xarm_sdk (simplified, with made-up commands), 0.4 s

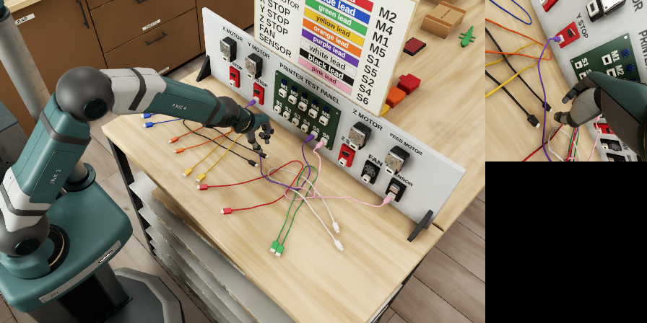R 165 626 57, 30 7 -95, -23 97 0, 13, tips 15 27 124, 15 66 125, 6 43 74. Base. Camera 715 27 1009, -45 42 -78, 69 72 -1
arm.set_servo_cartesian([164.6, 625.9, 57.2, -179.7, 18.1, -166.7])
arm.set_gripper_position(114)
arm.move_thumb(14.8, 26.9, 124.4)
arm.move_index(15.4, 66.4, 125.0)
arm.move_middle(6.2, 43.3, 74.3)
base.move(0.0, 0.0, 0.0)

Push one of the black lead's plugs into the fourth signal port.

arm.set_servo_cartesian([162.6, 596.7, 37.2, -180.1, 15.6, -170.3])
arm.set_gripper_position(118)
arm.move_thumb(15.0, 26.4, 124.4)
arm.move_index(15.3, 66.6, 125.0)
arm.move_middle(6.1, 43.3, 73.8)
